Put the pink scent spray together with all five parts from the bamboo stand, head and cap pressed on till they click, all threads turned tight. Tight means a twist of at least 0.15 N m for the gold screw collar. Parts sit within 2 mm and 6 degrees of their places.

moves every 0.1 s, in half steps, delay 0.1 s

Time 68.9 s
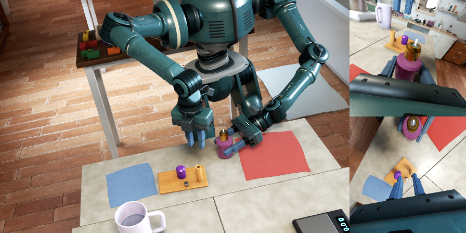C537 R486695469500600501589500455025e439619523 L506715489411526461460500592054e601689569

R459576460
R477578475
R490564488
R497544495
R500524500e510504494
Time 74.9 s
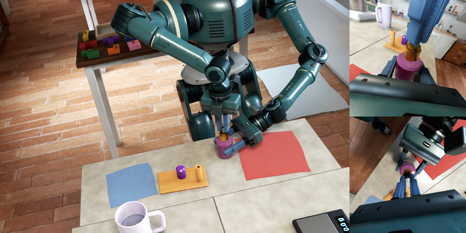C537 R510700492500600500591500458012e449612522 L506715489411526461460500592054e601689569

R498526500
R498530500
R498502498 L500502498
hold
R500502498
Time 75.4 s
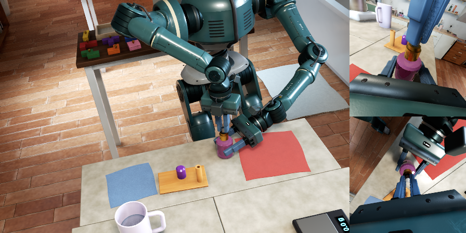C537 R509700492500600500591500458012e449612522 L506715489411526461460500592054e600689568

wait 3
R500500500
R500498500
hold
hold
R500498500500500500522
hold
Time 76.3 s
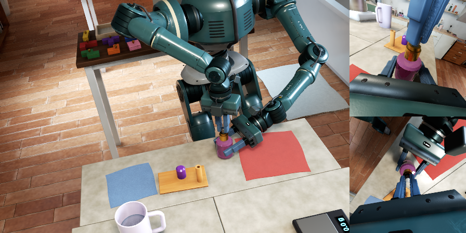C537 R509700491500600500591500458012e449612522 L506715489411526461460500592054e600689568

hold
hold
hold
hold
R500490500
R498470500
